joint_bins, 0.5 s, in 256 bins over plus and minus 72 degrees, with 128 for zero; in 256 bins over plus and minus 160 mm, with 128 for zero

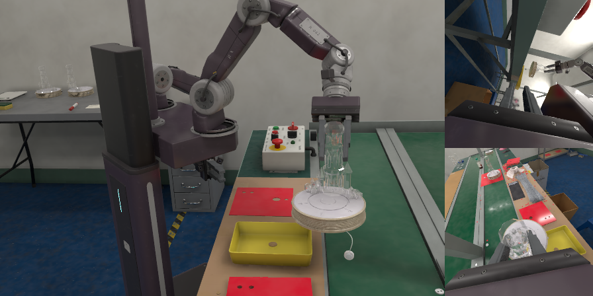R joints 61 26 104 -57 56 -64, 94 -630 261, -54 -45 -71, -63 78 -1, 41. L joints 8 106 109 76 79 57, 163 -50 1, -17 -99 -1, 1 -1 100, 22. Torso joints 626. Camera -670 -1304 661, 53 78 -35, 81 -58 -6

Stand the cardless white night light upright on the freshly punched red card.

100 115 148 145 149 158 72 128 128 128 128 128 128 51 128
